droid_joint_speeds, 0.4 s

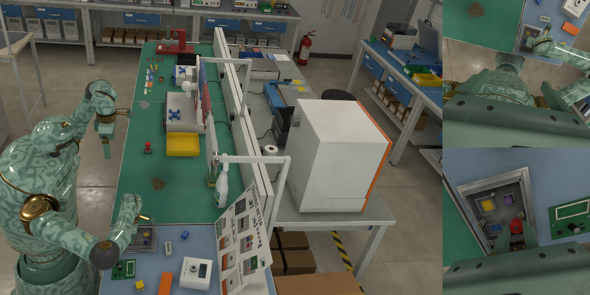R joints 108 41 -102 125 116 -97 115, 421 -144 838, 0 1 -100, -2 -100 -1, 26. L joints 163 -1 -91 67 -87 139 -156, 346 -47 1254, 0 0 -100, 0 -100 0, 110. Torso joints 205. Base. Camera 554 -1221 2107, 15 80 -58, 99 -12 9

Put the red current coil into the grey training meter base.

[-0.01, 0.00, 0.00, -0.01, 0.00, 0.00, -0.01, 0.63, 0.00, 0.00, 0.00, 0.00, 0.00, 0.00, 0.00, 0.00, 0.000, 0.000, 0.000, 0.000]
